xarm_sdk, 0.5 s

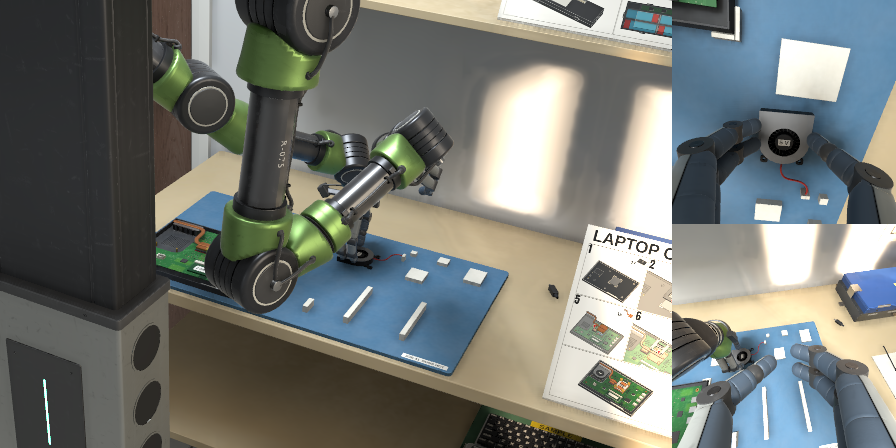R 492 -278 1120, 73 -8 -68, -8 -100 3, 15, tips 0 -17 146, 12 16 146, -12 15 147. L 611 -129 884, 0 0 -100, 100 4 0, 49, tips 0 34 145, 12 -33 146, -12 -32 147. Base. Camera -997 -737 1854, 82 33 -47, 41 -91 7
right.set_servo_cartesian([492.4, -278.4, 1120.4, 177.5, -46.8, -2.7])
right.set_gripper_position(101)
right.move_thumb(0.0, -16.6, 145.7)
right.move_index(11.5, 15.6, 146.4)
right.move_middle(-11.5, 15.5, 146.8)
left.set_servo_cartesian([611.0, -129.1, 884.1, -179.8, 0.0, 92.5])
left.set_gripper_position(330)
left.move_thumb(0.0, 33.7, 145.3)
left.move_index(11.5, -32.5, 146.3)
left.move_middle(-11.5, -32.3, 146.8)
base.move(0.0, 0.0, 0.0)

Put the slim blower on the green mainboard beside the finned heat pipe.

right.set_servo_cartesian([492.5, -278.5, 1120.4, 177.5, -46.8, -2.7])
right.set_gripper_position(103)
right.move_thumb(0.0, -16.4, 146.0)
right.move_index(11.5, 15.1, 147.0)
right.move_middle(-11.5, 15.8, 146.9)
left.set_servo_cartesian([611.0, -129.0, 883.7, -179.7, 0.0, 92.5])
left.set_gripper_position(176)
left.move_thumb(0.0, 29.4, 146.3)
left.move_index(11.5, -30.0, 146.5)
left.move_middle(-11.5, -23.9, 146.9)
base.move(-0.1, 0.0, 0.0)
